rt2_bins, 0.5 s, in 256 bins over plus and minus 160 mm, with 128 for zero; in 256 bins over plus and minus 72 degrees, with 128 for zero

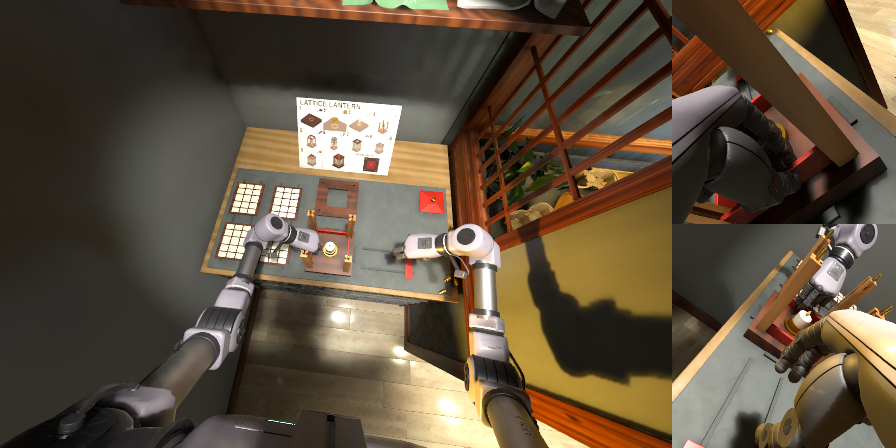R 420 -210 184, 0 0 -100, 0 100 0, 50, tips 15 14 124, 23 79 125, 5 79 126, -11 40 66, -27 37 60. L 430 131 70, 2 -7 -100, 3 100 -7, 0, tips 15 -39 124, 21 -54 125, 5 -54 126, -12 -43 55, -28 -40 51. Base. Camera 215 7 949, 36 5 -93, 13 -99 0

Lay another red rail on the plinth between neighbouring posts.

0 134 96 43 127 128 130 121 128 128 128 128 128 128 128 128 128 128 128 128 128 128 128 128 128 130 128 128 128 244 127 140 132 129 120 130 128 119 131 128 128 128 128 128 128 128 128 128
